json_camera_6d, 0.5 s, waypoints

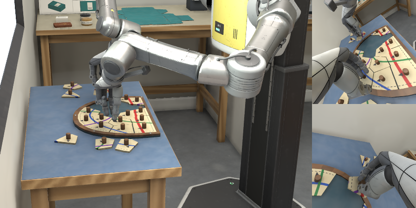R -193 -63 1827, -1 93 37, -82 -22 54, 6, tips 17 39 134, 26 61 136, 6 62 135, -11 45 64. L -134 29 1594, 0 93 37, 41 34 -85, 29, tips 15 -28 134, 26 -74 136, 7 -74 135, -11 -44 71. Base. Camera 679, 1 -93 -36
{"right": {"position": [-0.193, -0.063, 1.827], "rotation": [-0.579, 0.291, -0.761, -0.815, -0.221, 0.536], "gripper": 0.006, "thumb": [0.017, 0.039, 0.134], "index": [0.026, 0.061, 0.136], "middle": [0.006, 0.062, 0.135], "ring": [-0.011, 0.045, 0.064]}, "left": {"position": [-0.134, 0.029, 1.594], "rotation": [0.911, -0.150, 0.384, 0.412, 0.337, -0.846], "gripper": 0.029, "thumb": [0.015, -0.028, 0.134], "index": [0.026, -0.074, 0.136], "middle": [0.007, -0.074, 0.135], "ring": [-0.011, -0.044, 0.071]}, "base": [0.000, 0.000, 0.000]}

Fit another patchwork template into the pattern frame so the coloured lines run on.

{"right": {"position": [-0.150, -0.056, 1.812], "rotation": [0.108, 0.368, -0.924, -0.994, 0.031, -0.104], "gripper": 0.000, "thumb": [0.016, 0.044, 0.133], "index": [0.026, 0.058, 0.135], "middle": [0.006, 0.059, 0.134], "ring": [-0.011, 0.045, 0.064]}, "left": {"position": [-0.152, 0.076, 1.535], "rotation": [0.711, -0.251, 0.657, 0.703, 0.266, -0.660], "gripper": 0.030, "thumb": [0.014, -0.028, 0.134], "index": [0.026, -0.074, 0.136], "middle": [0.007, -0.073, 0.135], "ring": [-0.011, -0.044, 0.070]}, "base": [0.000, 0.000, 0.000]}
